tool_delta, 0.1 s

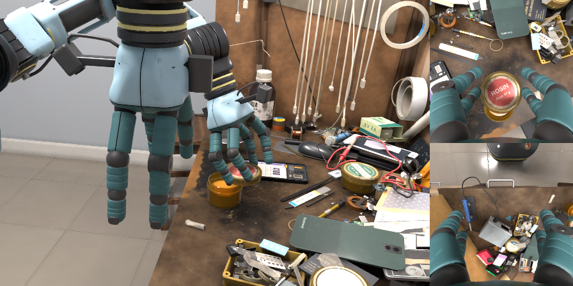R -52 199 345, 0 100 0, 12 0 99, 112, tips 19 -66 131, 19 66 131, -19 66 131, -19 -66 131. L 73 325 601, 39 88 -27, -57 0 -82, 56, tips 19 37 131, 19 -36 131, -19 -41 131, -19 41 131. Camera 417, 2 43 90, 100 -4 0

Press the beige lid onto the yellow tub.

R500500500i500500500m500500500 L498500500500499500501t500500500i500500500m500528495r500472494
